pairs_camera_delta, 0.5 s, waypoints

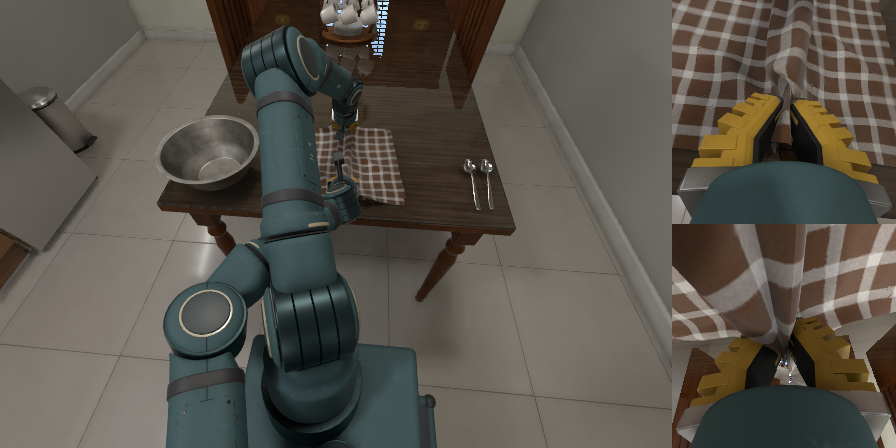R 28 -317 935, 1 15 99, -100 -2 2, 2. L 21 -111 793, 4 -36 93, 100 4 -3, 2. Head -85 56. Camera 1408, 0 -56 -83

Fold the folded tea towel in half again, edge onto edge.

R: position x=+21 y=-42 z=-81 rotation rx=-0.2 ry=+1.8 rz=+2.7 grip=+1 | L: position x=+7 y=-42 z=-80 rotation rx=+4.2 ry=+6.4 rz=+8.3 grip=+1 | head pan=+0.2 tilt=-0.1
